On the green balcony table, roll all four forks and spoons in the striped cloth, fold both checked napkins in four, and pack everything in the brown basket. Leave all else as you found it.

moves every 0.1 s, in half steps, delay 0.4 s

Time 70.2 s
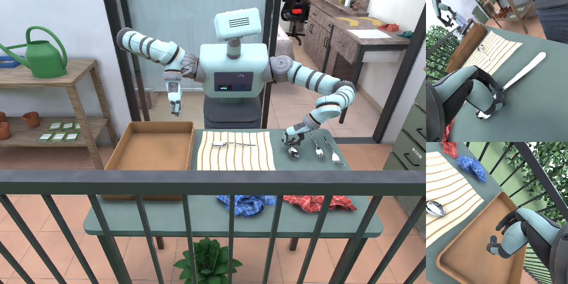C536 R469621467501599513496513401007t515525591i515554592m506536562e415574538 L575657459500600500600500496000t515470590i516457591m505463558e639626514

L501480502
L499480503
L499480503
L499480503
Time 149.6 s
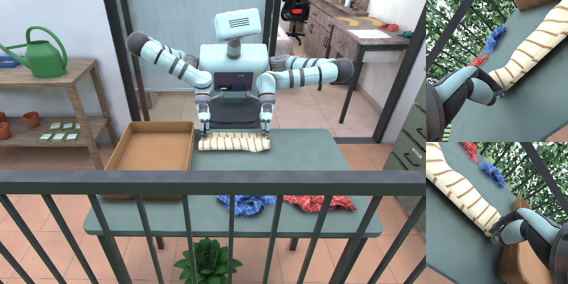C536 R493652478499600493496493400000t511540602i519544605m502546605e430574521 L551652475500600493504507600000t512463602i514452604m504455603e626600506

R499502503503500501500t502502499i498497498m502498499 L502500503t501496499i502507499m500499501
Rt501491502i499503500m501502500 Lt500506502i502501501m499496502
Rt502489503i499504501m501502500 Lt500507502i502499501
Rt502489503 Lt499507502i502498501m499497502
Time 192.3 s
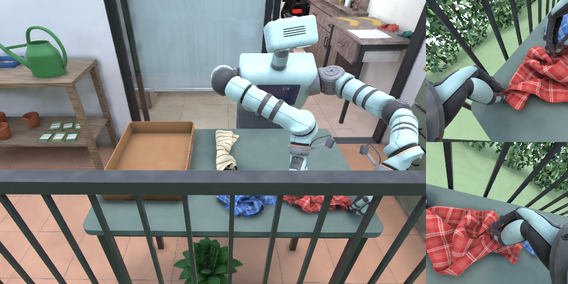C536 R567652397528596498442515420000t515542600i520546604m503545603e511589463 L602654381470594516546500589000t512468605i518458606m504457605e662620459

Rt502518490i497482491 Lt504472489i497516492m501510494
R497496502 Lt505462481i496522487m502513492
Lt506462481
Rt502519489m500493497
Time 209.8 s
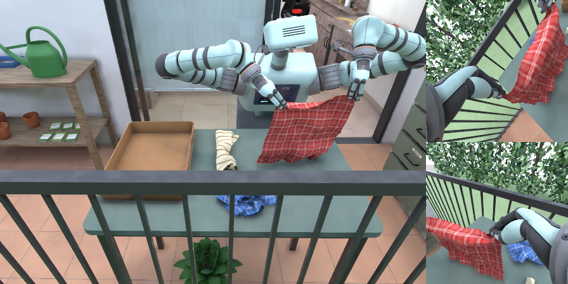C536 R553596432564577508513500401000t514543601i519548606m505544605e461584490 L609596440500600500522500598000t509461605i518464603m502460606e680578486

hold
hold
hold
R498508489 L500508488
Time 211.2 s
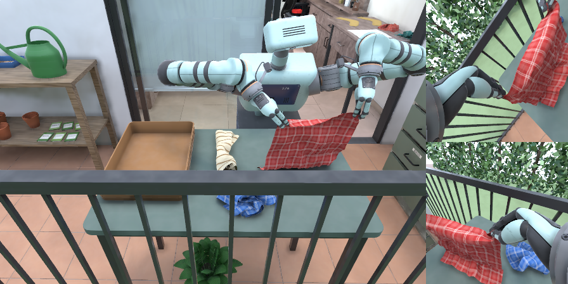C536 R553607419564577509513500401000t514543601i519548606m505544605e464590483 L611607426501600500522500598000t509461604i518463603m502459606e680585481

R504528467 L504528467
R505526469 L505528469
R504528470 L504526470
R504526470 L504526470
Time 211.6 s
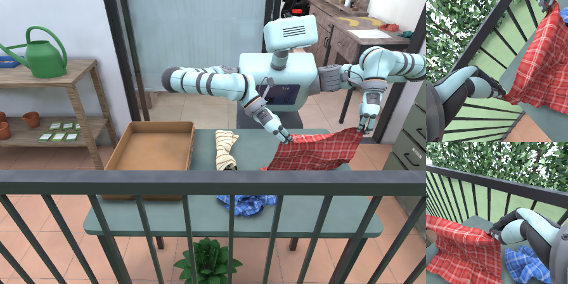C536 R554615410564577509513500401000t514543601i519548606m505544605e467594478 L612614417500600500522500598000t509461604i518463603m502459606e679588478

R504526470e521514481 L504526470
R504524470 L504524470
R505524472 L505524472
R505524472 L505524472
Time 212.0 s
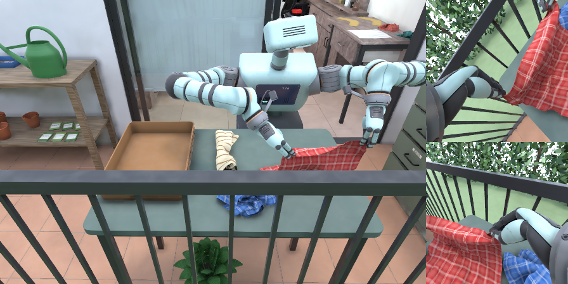C536 R556621402564576509513500401000t514543601i519548606m505544605e471598473 L613621410500600500522500598000t509461604i518463603m502459606e678592475

R505524472 L504524470
R505522472 L503522473
R503522473 L503522473
R503522473 L503522473
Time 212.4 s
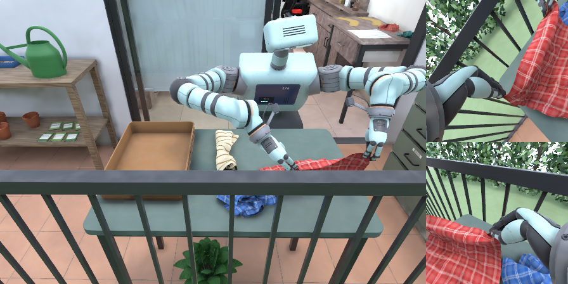C536 R556628395564577509513500401000t514543601i519548606m505544605e475601470 L614627403500600500522500598000t509461604i518463603m502459606e676596472

R503520473 L505522472
R504520475 L505520472
R503520477 L502518476
R502510487 L502508487
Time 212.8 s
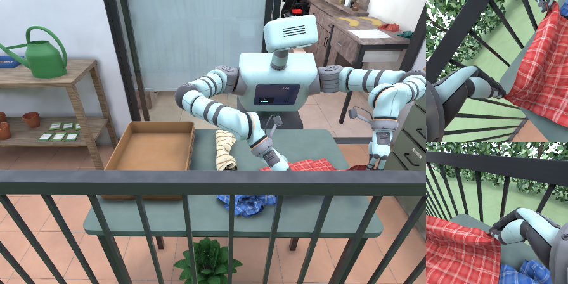C536 R557633388564576509513500401000t514543601i519548606m505544605e480605466 L615633396500600500522500598000t509461604i518463603m502459606e674599469

R501500497 L499500498
hold
hold
hold
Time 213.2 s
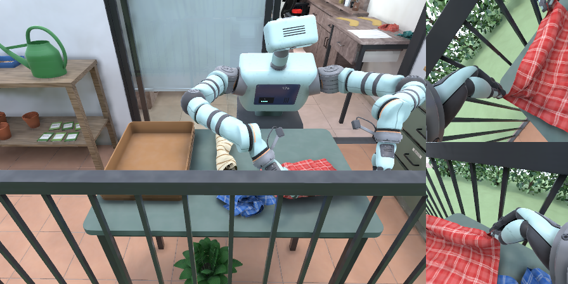C536 R558638383564576509513500401000t514543601i519548606m505544605e484608464 L615638390500600500522500598000t509461604i518463603m502459606e672602467

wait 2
R497496506 L499496505
R488490519499498503500 L490490519501500502500
R479486531499496503500 L482486536500502504500
R477484536501496502500 L478484542500504504500
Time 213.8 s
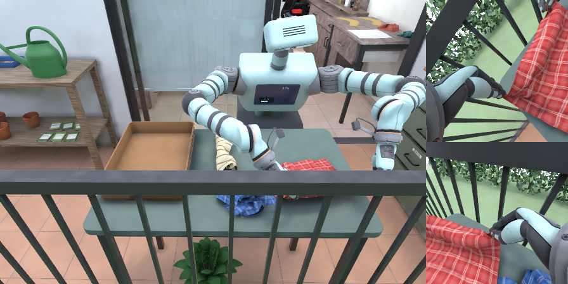C536 R558638382564576508513500401000t514543601i519548606m505544605e484609464 L615638390500600500522500598000t509461604i518463603m502459606e672602467

R477486536501494502500 L477486541502506503500
R479490535499494503500 L478488538502506503500
R482492536499496503500 L483490538502504503500
R482494536501496502500 L485492538502504503500
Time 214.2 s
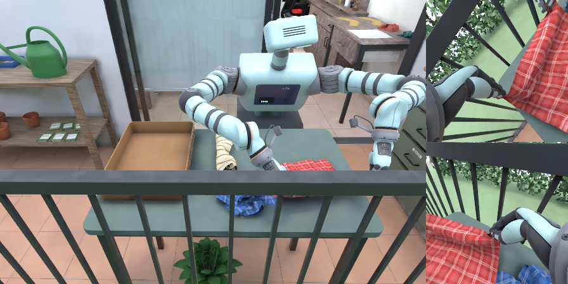C536 R555636387563577509515500401000t514543601i519548606m505544605e479607467 L613636395499600500523500597000t509461604i518463603m502459606e674601469

R484494537501494502500 L485494538500504504500
R486496536498496501500 L487498538498502504500i497517490
R488498535495498499500 L489500537497502502500
R489500537493500500500 L489500537494500501500
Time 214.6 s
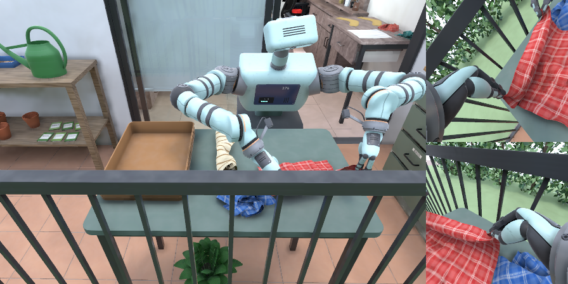C536 R550635394561579511518500402000t514543601i519548606m505544605e472605471 L609635403496600501526500596000t509461604i518464603m502459607e676600471

R490502538495500499500 L490502536494500501500t508470483
R491504537495498499500 L490504536495500503500
R492506535495498499500 L492506535495500503500
R492508535495500499500 L494508534494500501500
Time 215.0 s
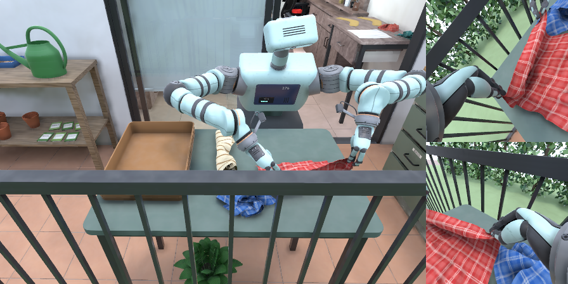C536 R547635402561579510520497402000t514543601i519548606m505544605e465605476 L606635411494600499528503596000t509459604i517464603m502459607e679599474

R492508535493500500500 L492508535494500501500
R493510532493500500500 L491510533495500503500
R493514532495500499500 L493514532495502503500
R492516530495500499500 L494516529496502500500e504504502
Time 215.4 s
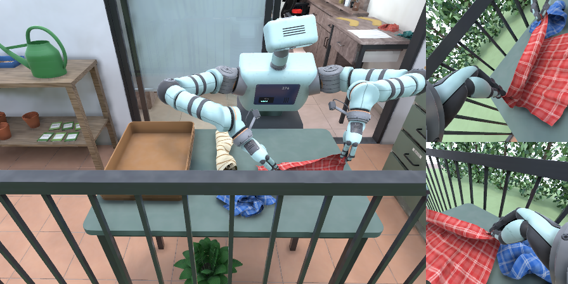C536 R545637409561579506520492402000t514543601i519548606m505544605e459605482 L604636418492600494528508596000t509459604i517465603m502458607e682599476

R494518529495498499500 L494518529496500500500e504500502
R495520528495498499500e489504513 L494518526495500503500e502508499
R495520524495500499500 L495518524495500503500
R496516521 L497516523496500500500
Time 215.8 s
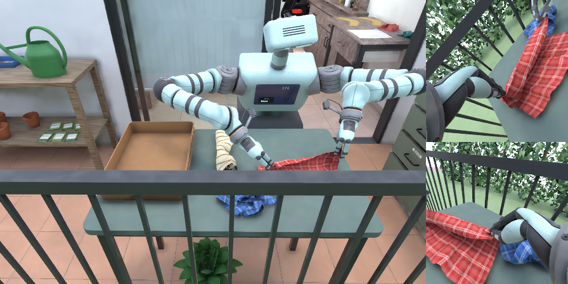C536 R544640416562578502519487403000t514543601i519548606m505544605e455606487 L602640425491599489528513595000t509459604i517465603m502458607e683600478

R498516520497500499500 L498516520496500500500
R498514517497500499500 L496514516
R498514517497500499500 L497514515498500501500
R499514514497500499500 L499514514498500501500
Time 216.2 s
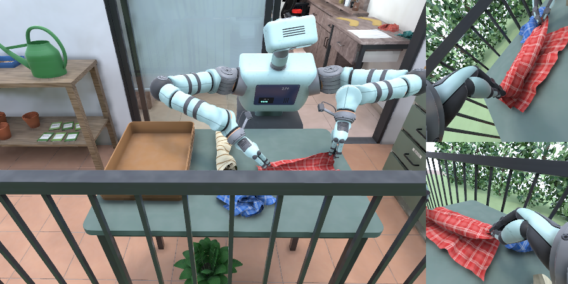C536 R543644420563578499520483403000t514543601i519548606m505544605e452606489 L601644430489598486528517595000t509459604i517465603m502458607e684601478

R500510512497498499500 L500510512497500502500
R500504507 L500504507
hold
R501498502
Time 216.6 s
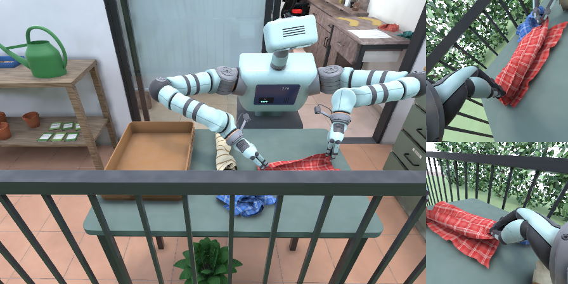C536 R542649424563577497519480404000t514543601i519548606m505544605e450609492 L600648433489598483527519594000t509459604i517465603m502458607e685603478

hold
hold
hold
L501498502
hold
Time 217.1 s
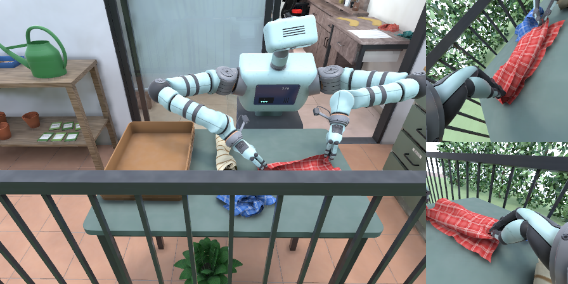C536 R542650425563577497520480404000t514543601i519548606m505544605e450610492 L600650434488598482527521594000t509459604i517465603m502458607e685604478

L501498502
hold
hold
hold
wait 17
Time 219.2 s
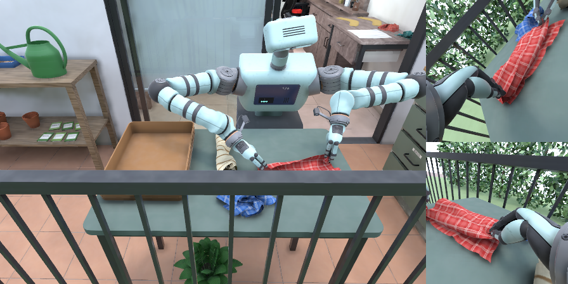C536 R542650425563577497520480404000t514543601i519548606m505544605e450610492 L600650434488598482527521594000t509458603i517466603m502457608e685604478

hold
hold
hold
hold
hold
hold
hold
hold
hold
hold
hold
hold
hold
hold
hold
hold
hold
hold
hold
hold
hold
hold
hold
hold
Lt508473484
hold
hold
hold
hold
hold
Lm504518489
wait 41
R502484492501500502500 L504482491499500498500
R504472479503498501500 L508470482
R507470475505496501500 L509468479
R506472474505496501500 L508472474
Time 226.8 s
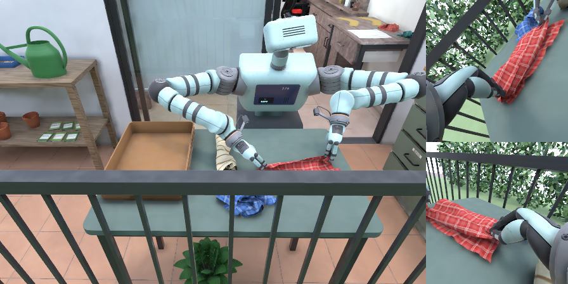C536 R542650425563577497520480404000t514543601i519548606m505544605e450610492 L600650434488598482527521594000t509455602i517466602m501455609e685604478

R505474472505496501500 L507476473
R505478472504496500500 L507480473499502498500
R505482469 L508482470497502499500
R505486465 L508486465
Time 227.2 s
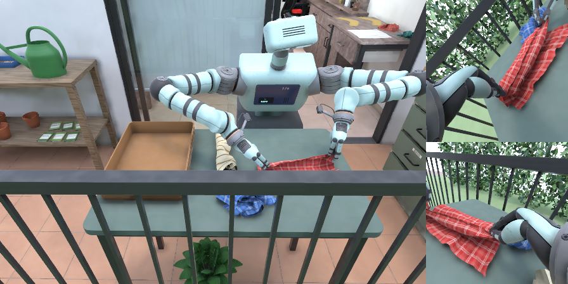C536 R543645419563578501523483404000t514543601i519548606m505544605e453606488 L602644429489598482527521594000t509455602i517466602m501455609e685602479

R506488462 L509490463496500500500
R508490461498498501500 L508490461
R505492465 L508492465
R502494471500500500500 L506496471497498502500
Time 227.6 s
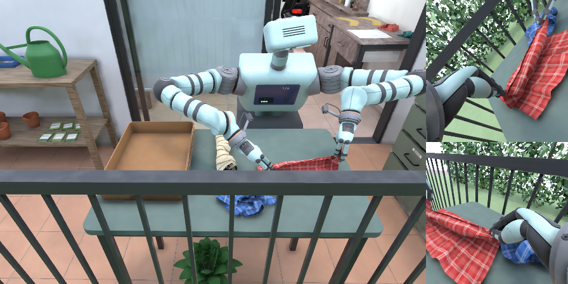C536 R544641412563578505525486404000t514543601i519548606m505544605e457606484 L603641421489598481528521594000t509455602i517466602m502455608e685602479

R502502480500500500500 L505502481
R502510487 L502508487496500500500
R501516490 L502518492
R500522493 L502524492496500500500e500512496
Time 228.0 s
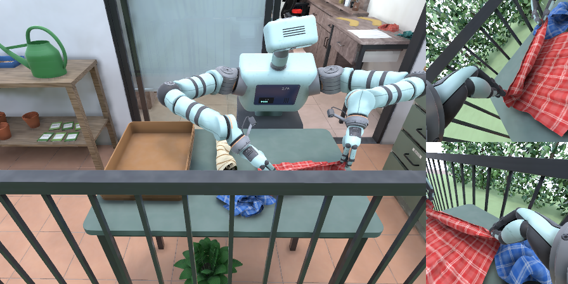C536 R546640404562578505526486404000t514543601i519548606m505544605e462608479 L605640413488597479528523593000t509455602i517466602m502455609e684603477

R500522496 L501524495
R499520498 L502520499496500500500
R499516505 L501516506
R498512513e500504500 L500512512
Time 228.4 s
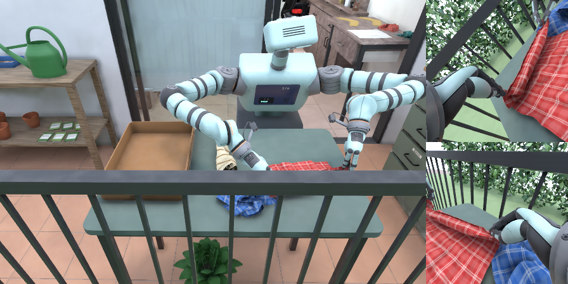C536 R546644401562578505526486405000t514543601i519548606m505544605e463611476 L605644410488596476527526593000t509455602i517466602m502455608e684605476

R497510518500498500500e496500505 L498512520
R496508525 L496510525
R495508528500498500500 L497508527
R496504530 L495504528
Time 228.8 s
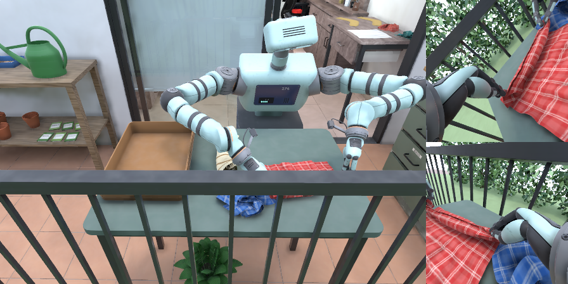C536 R546649401562578505526486404000t514543601i519548606m505544605e463612477 L605648411488596475527528592000t509455602i517466602m502455608e684607476

R494502529500498500500 L495502528502500499500
R495500528500496500500 L497500527504500500500
R495498528 L497500527
R495496531500496500500 L495500528503500498500
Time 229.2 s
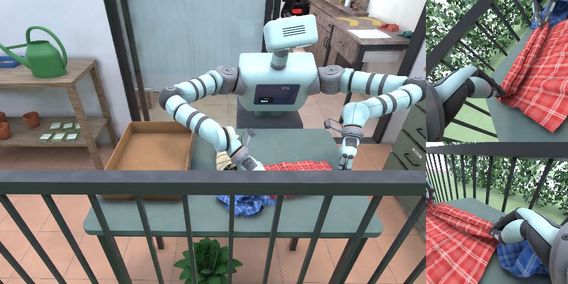C536 R545651406563578506527485405000t514543601i519548606m505544605e460611479 L604650416488596474527528592000t509455602i517466602m502455608e685608477

R495498531 L496498530
R495498531501496502500 L496498530503500498500
R496496533501496502500 L495498531504502500500
R495496531500496500500 L495496531504502500500
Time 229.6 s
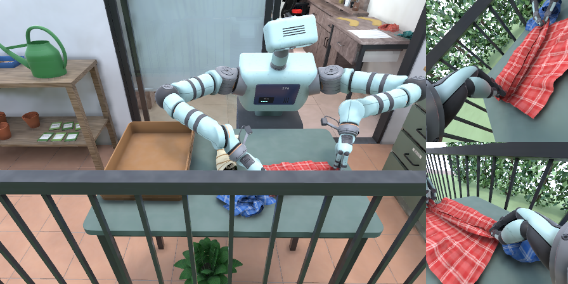C536 R544651412562578508530485406000t514543601i519548606m505544605e457611483 L603651422488597477527525593000t509455602i517466602m501455609e686607478

R496496521 L498496520502500499500
R499496510
hold
hold
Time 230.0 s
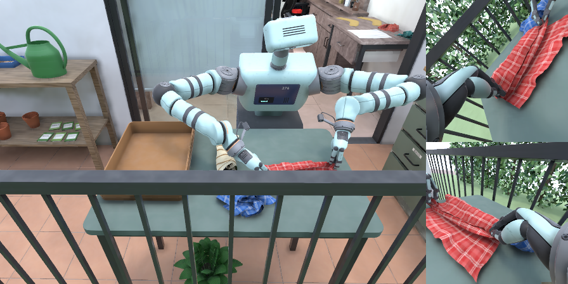C536 R543652418562578509532486406000t514543601i519548606m505544605e455610485 L602651427488597479528523593000t509455602i517466602m502455609e686607478

hold
hold
hold
hold
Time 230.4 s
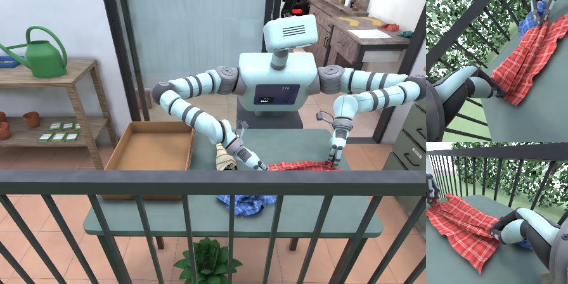C536 R543652419562578510532486406000t514543601i519548606m505544605e454610486 L602651429489597480528523593000t509455602i517466602m501455609e686606478

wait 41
R496494516 L499494510502502499500
R492492530497500499500 L496494516502504499500
R490492536 L494494517502504499500
R491494533 L496496516503504501500
R493496527498500501500 L496498514503504501500m503517490
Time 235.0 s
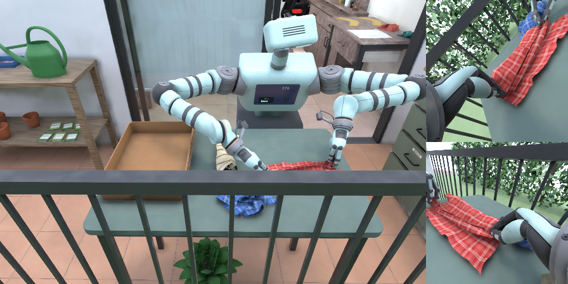C536 R543652420562578510532486406000t514543601i519548606m505544605e453610487 L602651429489597480528522593000t509454602i517466602m502456608e686606479

R495496524 L497500511502504499500
R494498522 L497500511502504499500
R496502521499500498500 L499502510502504499500
R497504518 L499504510
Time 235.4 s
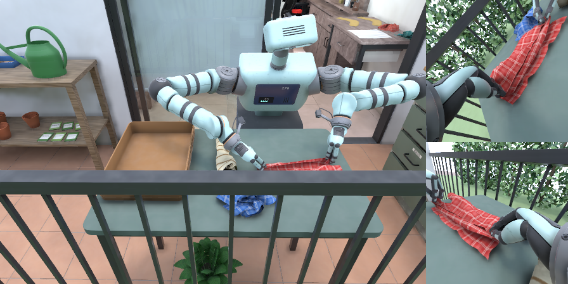C536 R541651427562578508532484407000t514543601i519548606m505544605e450608492 L601651433488598482531521593000t509454602i517466602m502456608e686606479

R497504515497500499500 L499504510502504499500
R497500511
R500498507
hold
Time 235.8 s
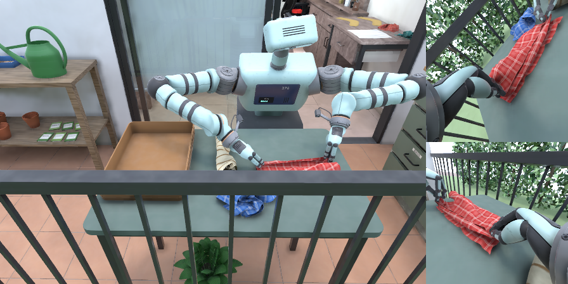C536 R540652431563578507532483407000t514543601i519548606m505544605e448608495 L600652434489598483533520592000t509454602i517466602m502456608e686606479

L501498502
R499496503501500502500
R500500504502500503500 L501502502502500499500
R500504504503502505500 L501506502503500498500
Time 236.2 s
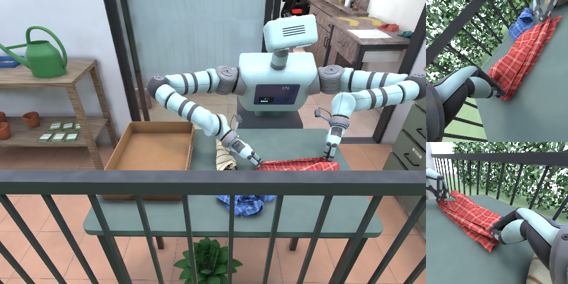C536 R539653432563578507532482407000t514543601i519548606m505544605e448608496 L600652435489598484535519592000t510454602i517465602m502456608e686606479

R499504505503502505500 L501508502505500497500
R499500505503502505500 L501504502506500499500t507476486m502515492
R499498505t501513493i497482492m499494497 L501500502504500500500t506485492i498509495m502511494
R499496505502500503500t499499500i498492497m499500499 L503498501503500498500t504497499i500501500m501507496
R499496505t498486503i498502499m499507500 Lt503513502i501489502m500496498
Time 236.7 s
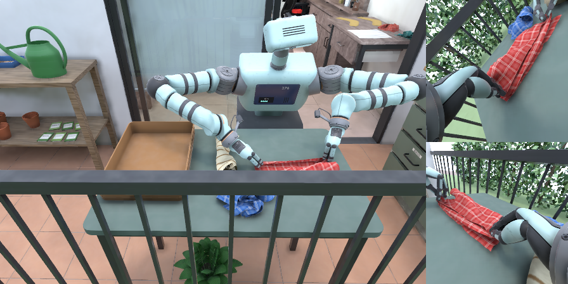C536 R539654432561579507531485406000t514543601i519548606m505544605e448608495 L600654435489598486535517592000t510454602i517465602m502456608e685607478

R500498504501500502500t497486504i498500499m499505501 L500498504502500499500t502511502i501492502m500502497
R500498504502500503500t498479504i498506499m499510501 L500498504502500499500t503518502i500487502m500496498
R500496504t499490502i499503500m499504501 L500496504502500499500t505516503m501501497
R500496504501500502500t500491500i499507500m500507500 L501496506502500499500t506523503i499479503m500495497
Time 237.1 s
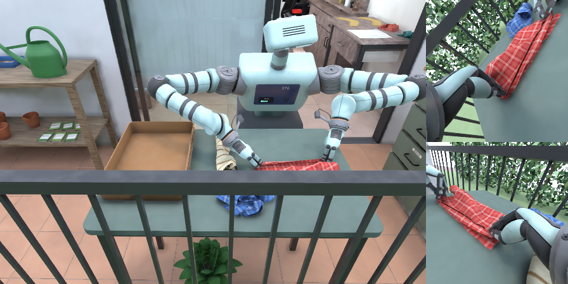C536 R539654433559580509531487406000t515543601i520548606m504544604e448607495 L600654435491599489535513593000t510454602i518463604m503455608e685606478

R499496505501500502500t500496500i500505500 L501496506502500499500t507531504i498470504m501491499
R496490509502502503500 L502490508504500500500t508534504i498466504m500490500
R495484512503504505500t500499500 L503484510506500499500t505520502i499479501m500494501
R494478513503506505500 L504478511505500497500t499499500i501495500
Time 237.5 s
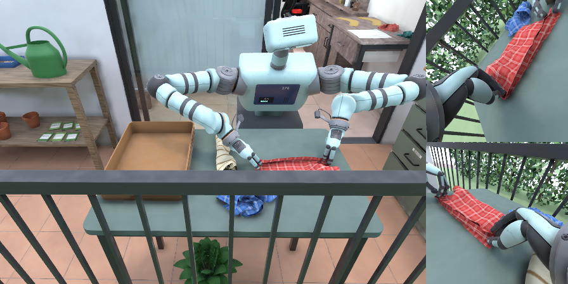C536 R539654433557581510532489406014t512525605i518552605m503552605e448607495 L600655435491599491535512593000t509458600i517463601m503452606e685606478

R493472511504506507500 L504474511505500497500t497490500i502508500
R492468507503508512500 L504470507505504497500i502511501m500501500
R493468504502512515500 L505470504506506499500t499494500i501509500
R495468503503514517500 L506466503504506500500i500505500
